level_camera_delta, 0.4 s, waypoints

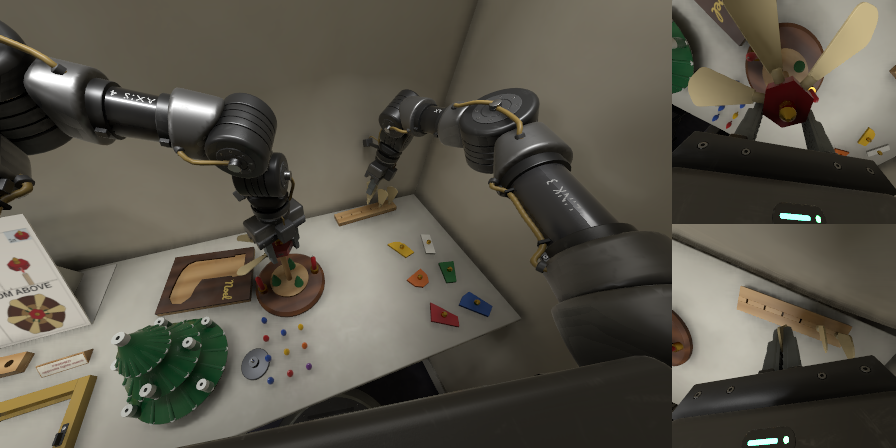R 120 488 605, -23 97 4, 60 11 79, 2. L -120 424 307, 0 100 0, 72 0 69, 51. Base. Camera 607, 0 74 68, 100 0 0

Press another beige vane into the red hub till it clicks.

R470470465482493527498 L500500500500500500490 B500500500
